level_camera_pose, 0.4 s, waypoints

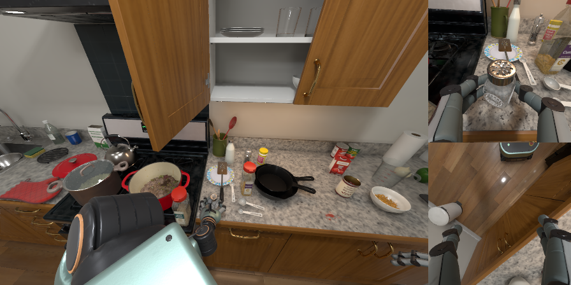R 615 562 116, 0 100 0, -64 0 77, 126, tips 0 -75 146, 12 74 147, -12 74 147. L -5 657 435, 11 44 89, 99 0 -12, 39, tips 0 30 145, 12 -24 146, -12 -28 146. Camera 1643, 0 57 82, 100 0 0
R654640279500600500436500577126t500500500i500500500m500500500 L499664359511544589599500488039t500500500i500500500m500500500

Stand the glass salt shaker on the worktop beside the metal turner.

L498673358511544589599500488025t500483495i500514496m500513497
